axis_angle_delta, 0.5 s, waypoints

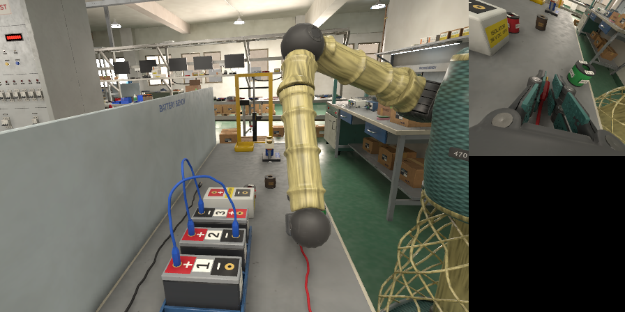R 602 -164 31, -38 -79 -48, -90 43 1, 15. Base. Camera 993 426 460, -31 -90 -29, -94 33 -4

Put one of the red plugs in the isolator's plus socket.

position: 0.6 -0.9 2.2; rotation: 0.73 -0.69 0.00 4.6; gripper: 0.0
base: 0.0 0.0 0.0
